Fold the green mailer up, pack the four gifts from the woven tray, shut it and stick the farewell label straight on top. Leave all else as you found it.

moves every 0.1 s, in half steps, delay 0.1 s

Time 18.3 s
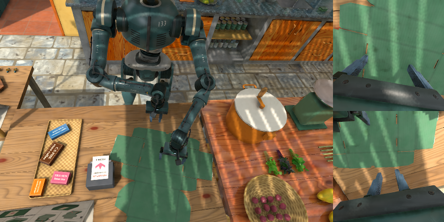C554 R515719392500599490400500497031e440667415 L537744344498599487401500517110e570667417

R556552525510488500500 L501534498
R534570514510490500500 L501524498
R516586509511490498500 L497520500
R506598502511488498500e522528521 L497522500
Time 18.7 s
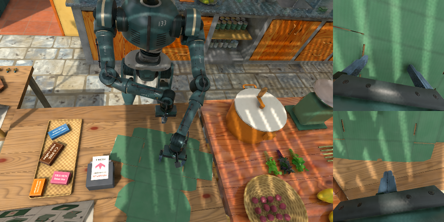C554 R525732397500600498401500489000e452672419 L538749344498599486401501516110e564670417

R501600498511488498500
R499576494508492499500
R500544497
R500518497
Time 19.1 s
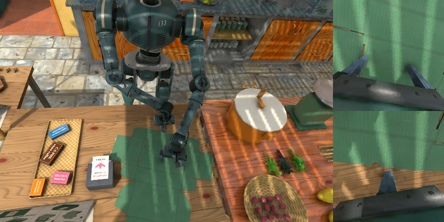C554 R525750397501600505402502482000e458678424 L538749344498599487401501516110e563670417

R500506497
R500506493
R499506487
R497506483
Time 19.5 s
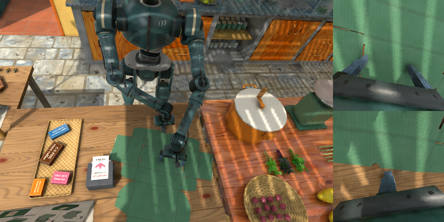C554 R525750397501600505402502482000e458678424 L538749344498599487401501516110e563670417

R497506480 L497522500
R496508482
hold
hold
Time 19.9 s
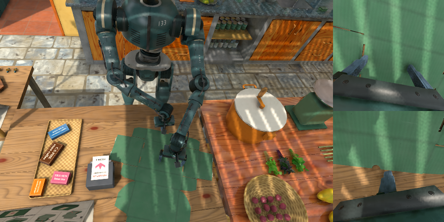C554 R525750396501600506402503482000e459678424 L538749344498599486401501516110e563670417

R498506486 L498522506
R499502484 L500522510
R498498486 L499522512
R498494486
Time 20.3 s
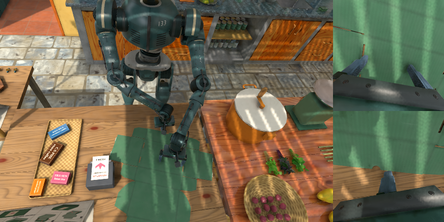C554 R525750396501600506402502482000e460678424 L538749344498599485401501516110e565670417

R498488486
R498484486
R499480484
R497474483
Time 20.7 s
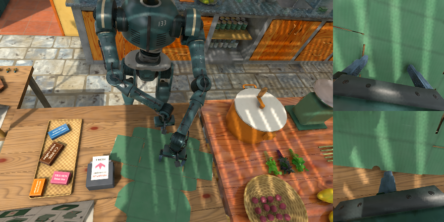C554 R525748395501600507402503482000e459677424 L538749344498599485401501516110e566670417

R498470479
R497468476
R497466470
R496466468
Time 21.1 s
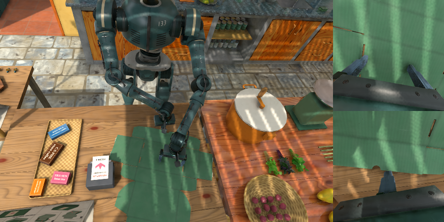C554 R525743394501600507402502482000e458675422 L538749344498599485401501516110e566670417

R495468462
R496474460
R498486469
hold
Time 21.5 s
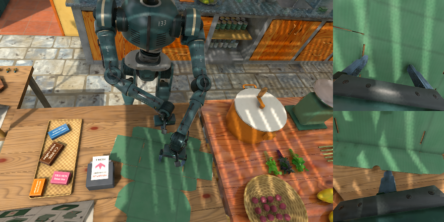C554 R524736389501600507402502482000e458672420 L538749344498599484401501516110e566670417

hold
R499504487
R499504492496502499500 L500522510
R501510516494514501500e486506500 L498522506
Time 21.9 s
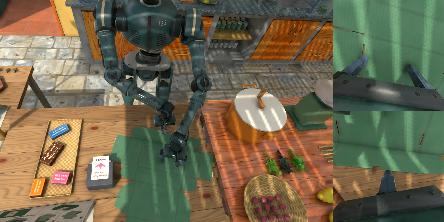C554 R524736389501600506402502482000e458671420 L538749344498599484401501516110e566670417

R502520541494526501500 L499522502
R499530546494530501500
R493542534496530502500 L499522502
R491552513496532502500
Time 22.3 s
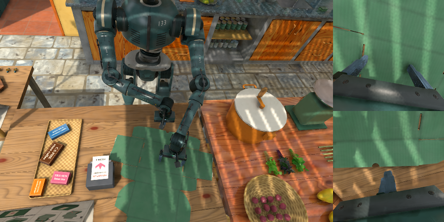C554 R524741397501600502400501499000e455675421 L538749344498599486401501516110e564670417

R492552494496530502500
R492534480497518500500
R495510472497506500500
R497492473489500502500
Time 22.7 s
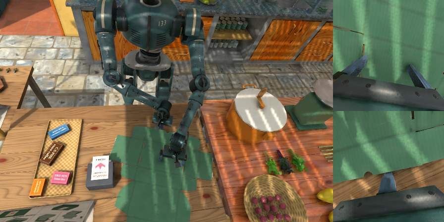C554 R522749395500600500401500517000e455679424 L538749344498599487401501516110e563670417

R500482480480500503500
R497474476472500505500
R495472472469500505500e486484485
R492470470467500506500e486482485
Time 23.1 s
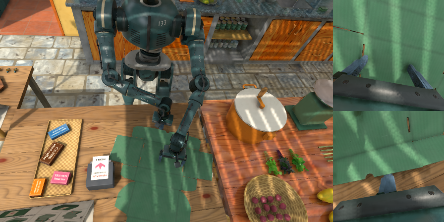C554 R522744391497599484401500517000e453678423 L538749344498599486401501516110e563670417

R489470467467500506500e488484486
R487472463479500505500
R480476459
R463482459500500500500
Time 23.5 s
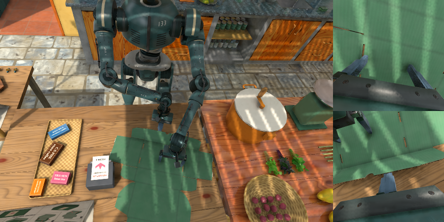C554 R520738385494594466401500516000e451675420 L537749343498599486401500516110e563670417

R448488460
R450496457
R462500453
R478506452
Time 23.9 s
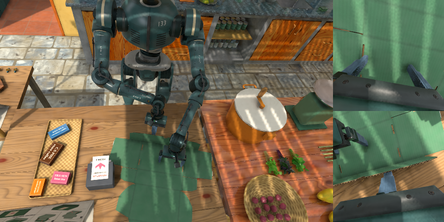C554 R511736378495594466401500516000e443673418 L537749343498599486401500515110e563670417

R487514453
R491520457
R494526461
R494536467507500500500
